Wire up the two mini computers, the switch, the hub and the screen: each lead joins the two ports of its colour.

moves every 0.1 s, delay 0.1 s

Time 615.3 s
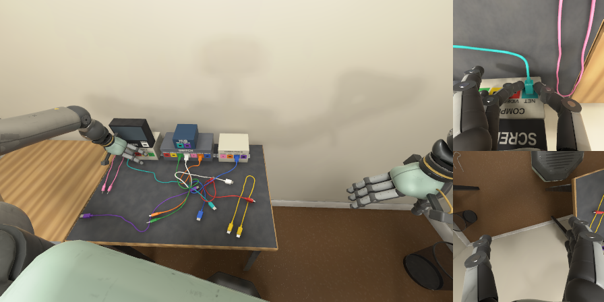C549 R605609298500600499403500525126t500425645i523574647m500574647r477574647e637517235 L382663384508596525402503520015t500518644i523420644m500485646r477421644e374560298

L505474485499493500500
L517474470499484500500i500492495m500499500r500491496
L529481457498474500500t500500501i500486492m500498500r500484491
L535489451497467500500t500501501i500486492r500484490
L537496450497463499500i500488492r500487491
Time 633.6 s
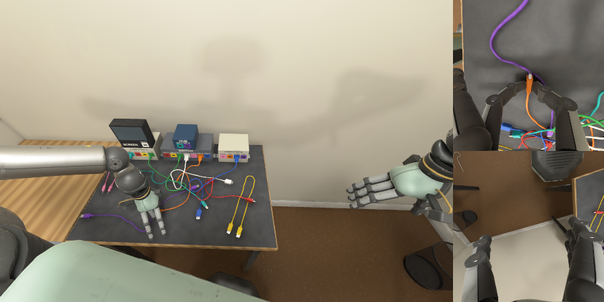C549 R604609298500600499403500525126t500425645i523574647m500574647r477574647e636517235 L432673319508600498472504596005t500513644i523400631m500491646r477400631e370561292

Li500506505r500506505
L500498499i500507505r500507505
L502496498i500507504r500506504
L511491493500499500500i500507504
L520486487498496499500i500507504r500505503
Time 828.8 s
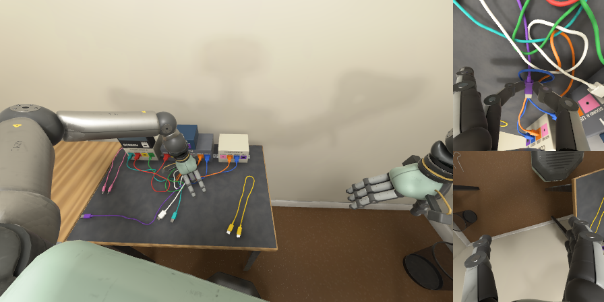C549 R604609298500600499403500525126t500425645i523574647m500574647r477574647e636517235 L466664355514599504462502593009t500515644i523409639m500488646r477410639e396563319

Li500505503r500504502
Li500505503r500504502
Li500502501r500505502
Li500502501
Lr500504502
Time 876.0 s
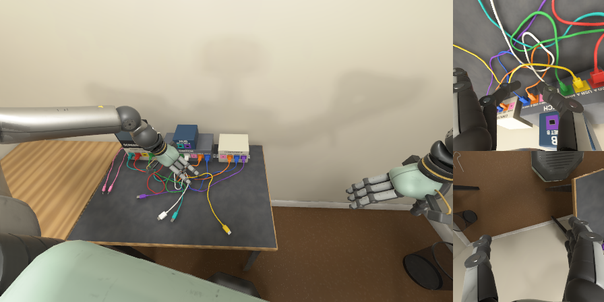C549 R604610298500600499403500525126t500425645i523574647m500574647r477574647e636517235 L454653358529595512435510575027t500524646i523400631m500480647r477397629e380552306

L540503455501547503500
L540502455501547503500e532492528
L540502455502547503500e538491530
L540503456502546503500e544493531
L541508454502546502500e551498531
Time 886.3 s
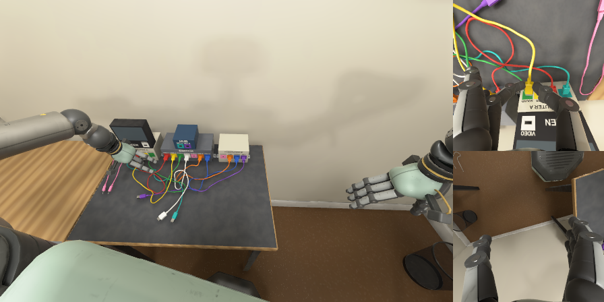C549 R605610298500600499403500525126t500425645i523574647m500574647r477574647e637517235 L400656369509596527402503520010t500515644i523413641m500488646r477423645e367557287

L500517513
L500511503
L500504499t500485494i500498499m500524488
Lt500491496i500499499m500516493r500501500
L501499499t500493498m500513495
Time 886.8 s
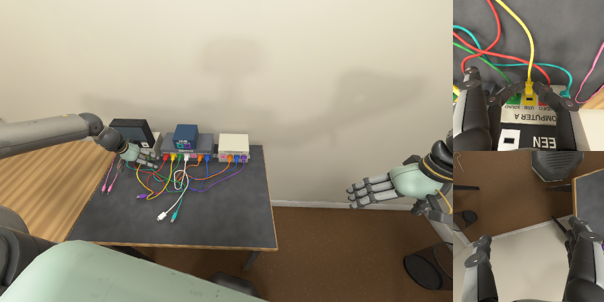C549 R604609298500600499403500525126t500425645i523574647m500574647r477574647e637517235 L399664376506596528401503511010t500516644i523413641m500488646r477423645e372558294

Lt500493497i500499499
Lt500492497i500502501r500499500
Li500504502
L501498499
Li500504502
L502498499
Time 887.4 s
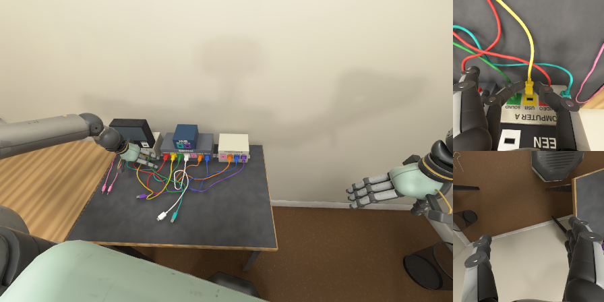C549 R605609298500600499403500525126t500425645i523574647m500574647r477574647e636517235 L399664376506596528401503511011t500516645i523416642m500488647r477422645e372558294

Li500503502
hold
L500499499
L499499502500499500500i500500499
L499499507500497500500
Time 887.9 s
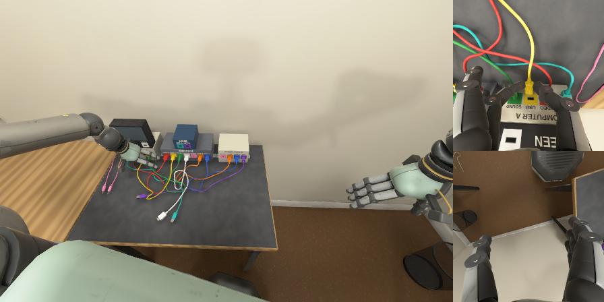C549 R605609298500600499403500525126t500425645i523574647m500574647r477574647e636517235 L399664377506596528401503511011t500516645i523419644m500488647r477422645e372558294

L500498510500497500500
L500498507i500503501
L500499504
L500499503
L500499503t500490496m500516493
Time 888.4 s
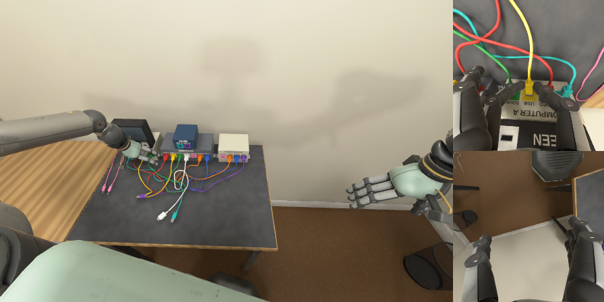C549 R604609298500600499403500525126t500425645i523574647m500574647r477574647e636517235 L399664380506596528400503508011t500516644i523421644m500488647r477422645e374558297

L500499503t500488495m500519491
Lt500487494m500522489
Lt500485494m500525488
Lt500484493m500527486
L500499502501500499500t500480491m500532481
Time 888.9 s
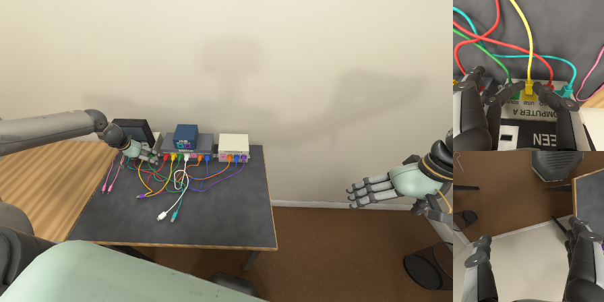C549 R605609298500600499403500525126t500425645i523574647m500574647r477574647e636517235 L399664381506596528400503508010t500515644i523422645m500488647r477422645e374558298

L500499504502501497500t500479490m500533480
L500499505502501497500
L500499506
L500499505501500499500
L500499502
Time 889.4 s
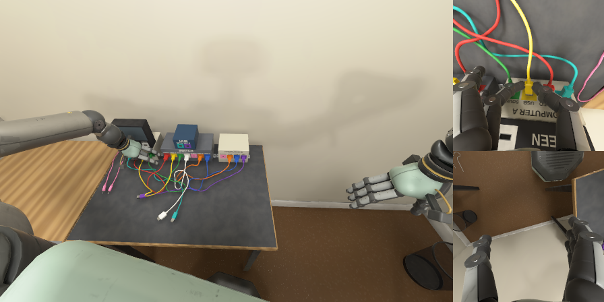C549 R605609299500600499403500525126t500425645i523574647m500574647r477574647e636517236 L399664382509595529401506509009t500515644i523422645m500488646r477422645e374559298

L500499501
hold
hold
L500499506502502499500t500477488m500538475
L500499510502503498500t500474486m500542471
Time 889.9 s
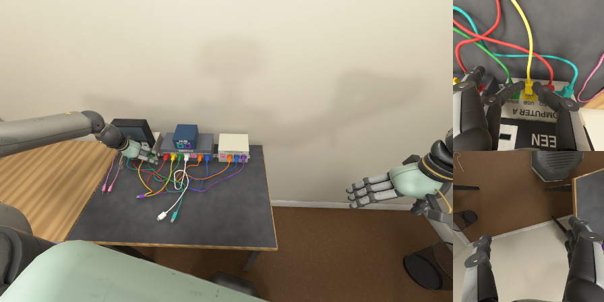C549 R605609298500600499403500525126t500425645i523574647m500574647r477574647e636517235 L399664381509595529401507509009t500515644i523422645m500488646r477422645e373558297

L501499512502502498500m500543470
L501499512t500474486m500542470
L500500506
L500500501
L500500500
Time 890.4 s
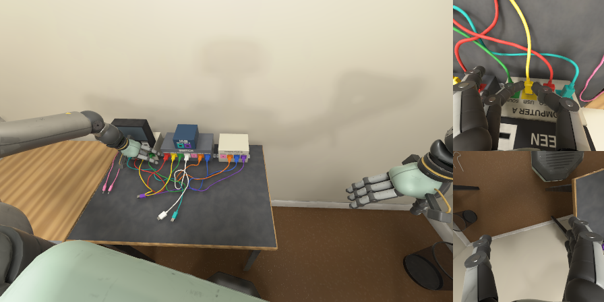C549 R605609299500600499403500525126t500425645i523574647m500574647r477574647e636517236 L399664383511595530401508511009t500514643i523422645m500487646r477422645e373559298

hold
hold
hold
L500500506502502498500t500472484m500545467
L500500511503503497500t500470482m500547464
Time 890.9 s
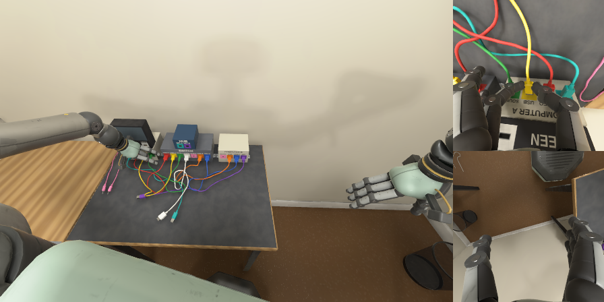C549 R605609298500600499403500525126t500425645i523574647m500574647r477574647e636517235 L399664382512595530401509511009t500514643i523422645m500487646r477422645e373559297

L501499513m500547463
L501499514502501499500
L501500509
L500500504
L500500503
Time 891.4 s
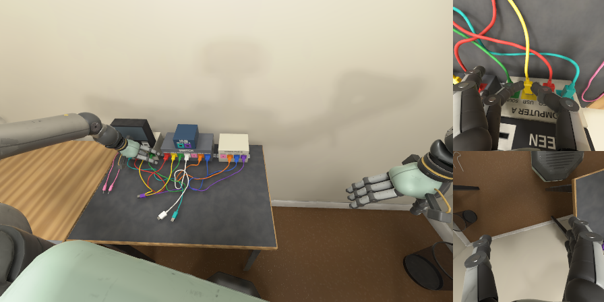C549 R605609299500600499403500525126t500425645i523574647m500574647r477574647e636517237 L399664383515594531402511513008t500513642i523422645m500487647r477422645e373559298

hold
L501499504
hold
L501499505t500470482m500549460
L501499509501501498500t500469481m500551458
L502499513502502496500t500468480m500551457
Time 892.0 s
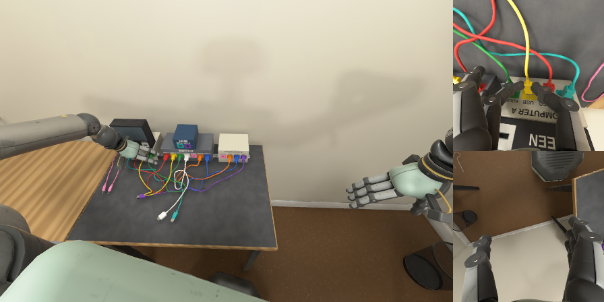C549 R605609299500600499403500525126t500425645i523574647m500574647r477574647e636517236 L399664382515594531402511514008t500513642i523422645m500487647r477422645e372559296

L502499517
L502499518
L502499511
L502501498
L502501497501501499500
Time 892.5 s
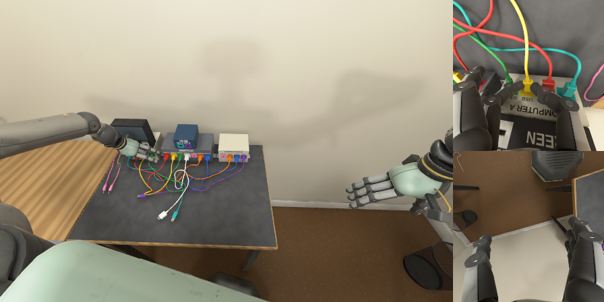C549 R605609299500600499403500525126t500425645i523574647m500574647r477574647e636517236 L399664385518593532402514515008t500512641i523422645m500486647r477422645e373560298

hold
hold
hold
Lt500476487m500543471
L502501500t500491496m500517493
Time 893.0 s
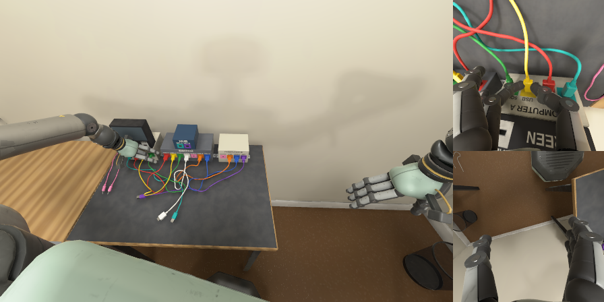C549 R605609298500600499403500525126t500425645i523574647m500574647r477574647e637517235 L398664384519593533402514516008t500512642i523422645m500487647r477422645e372560295

L502499500t500501500m500501500
L502495499500501500500m500500499
L501485495500506500500t500501500m500500499
L499475490500512500500m500500499
L495478487499517501500t500503500i500494497m500496500r500494497
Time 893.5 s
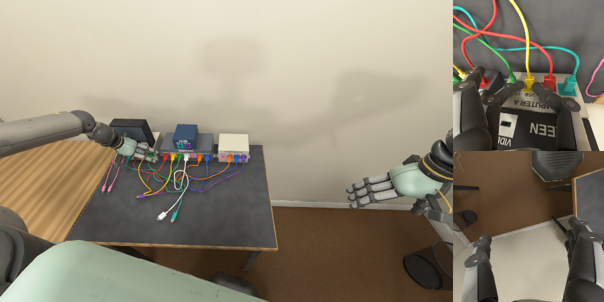C549 R605609298500600499403500525126t500425645i523574647m500574647r477574647e636517234 L399660382521593531403514522011t500514642i523422645m500486647r477422645e371559293

L493486487499521502500t500505502i500487493m500495500r500486492e499493500
L492490488499523502500t500506502i500486492r500484491
L491491489499524502500t500504502i500487492m500498500r500485490
L491494489499524502500i500489492r500488491
L491496489499524503500i500491493r500491493
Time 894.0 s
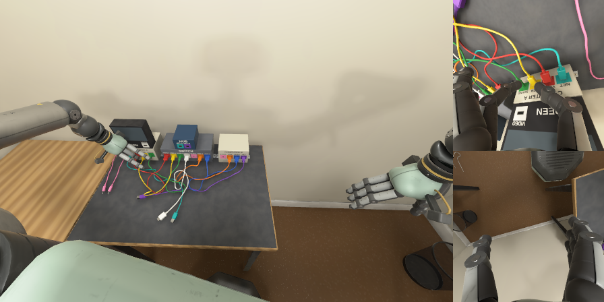C549 R605610298500600499403500525126t500425645i523574647m500574647r477574647e637517235 L394653376528594519420512559021t500519644i523407636m500481647r477405635e370556291

L490498488499523503500t500501501i500493494
L490498488499524503500
L491499489500524502500
L492499490500523502500
L491499489500523503500
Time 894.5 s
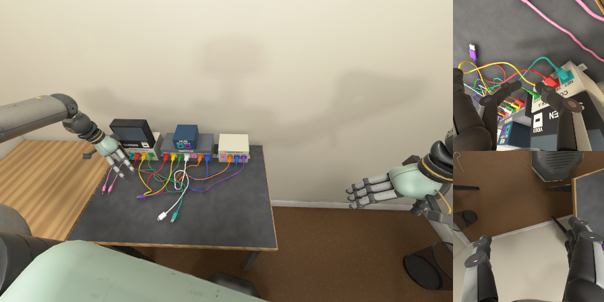C549 R605610298500600499403500525126t500425645i523574647m500574647r477574647e637517235 L389653370530595505454510588022t500521645i523398629m500481647r477398630e373555296

L492498489501523503500
L492498489501523502500
L492499489501524502500
L492499490501524502500
L492499490501523503500
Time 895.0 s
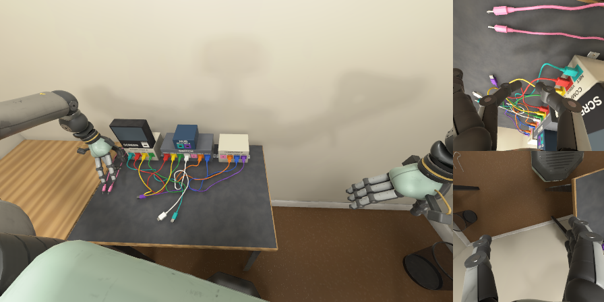C549 R605610298500600499403500525126t500425645i523574647m500574647r477574647e637517235 L384653364526596494496507600022t500521645i523398629m500481647r477398630e375554299

L492499489501523502500
L492499488501523502500
L492499489502523502500
L493499489502523502500
L492500488501523501500
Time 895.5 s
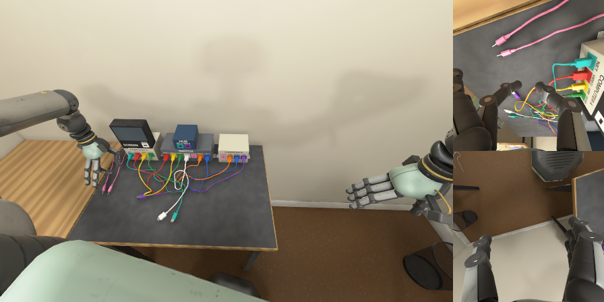C549 R605610298500600499403500525126t500425645i523574647m500574647r477574647e637517235 L379653359518597487540505592022t500521645i523398629m500481647r477398630e376552300

L492500488502523501500
L492501488502523501500
L491502487502524501500
L492506489502524501500
L494511490502524500500e498507497
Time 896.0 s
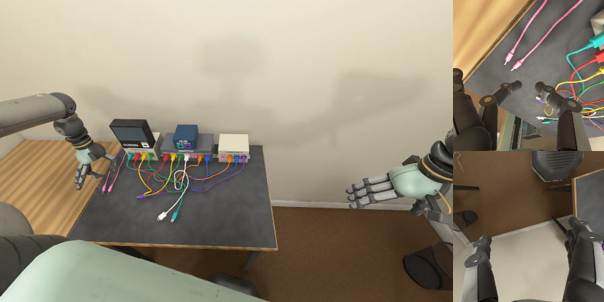C549 R605610298500600499403500525126t500425645i523574647m500574647r477574647e637517235 L374654353510598484576503565022t500521645i523398629m500481647r477398630e374551297

L495513491502523500500e498510496
L494515491502522500500
L495522493502519500500
L495528493501514500500
L497519496501508500500
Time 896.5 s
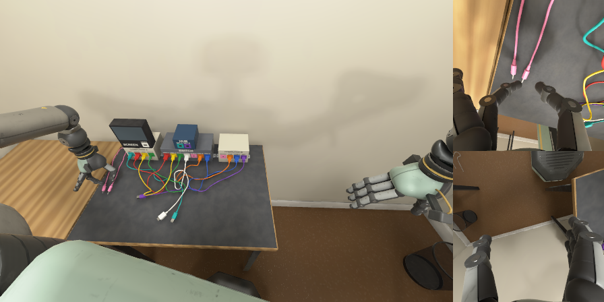C549 R605609298500600499403500525126t500425645i523574647m500574647r477574647e637517235 L371664349504599484595501530022t500521645i523398629m500481647r477398630e372555296

hold
hold
hold
hold
L502503499t500499500i500499500m500502500e502504502
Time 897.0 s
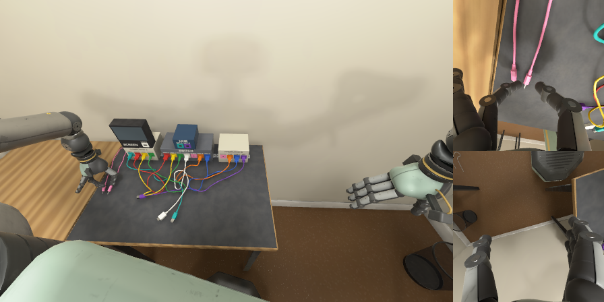C549 R605609298500600499403500525126t500425645i523574647m500574647r477574647e637517235 L370668348503599485597501526022t500521645i523398629m500481647r477398630e373556296

L503508500t500496499m500506498e503508504
L502510500t500499500m500501500e504507505
L501509499e503506505
L502507499
L504504499
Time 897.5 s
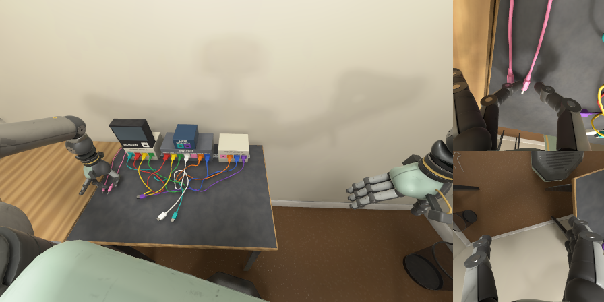C549 R605609298500600499403500525126t500425645i523574647m500574647r477574647e637517235 L371673348504599484597501526019t500519645i523397629m500483646r477398630e374559297

hold
hold
hold
hold
L500499499500506501500
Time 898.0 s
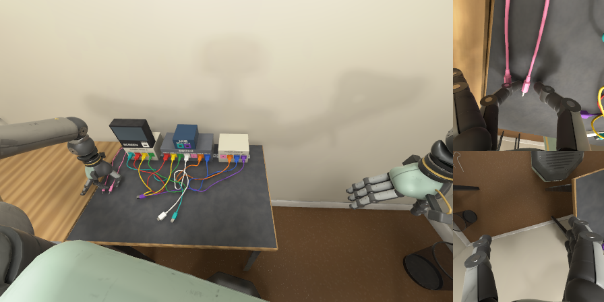C549 R605609298500600499403500525126t500425645i523574647m500574647r477574647e636517235 L371673348504599485597500526018t500518644i523397629m500483647r477398630e374560298

L499499499500513501500t500502501
L500499498500516500500
L500500498500515500500
L500500498500509500500
hold
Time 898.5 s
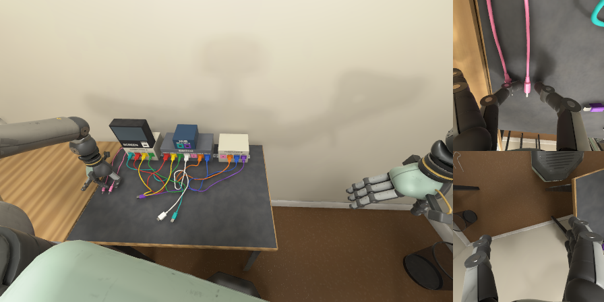C549 R605609298500600499403500525126t500425645i523574647m500574647r477574647e636517235 L371673348500599485600501503019t500519645i523397629m500482647r477398630e374559298

hold
hold
L500503499t500497500m500504500
L500506500t500495500m500505500
L500506500500500501500m500505500
L498506501t500496500m500505500
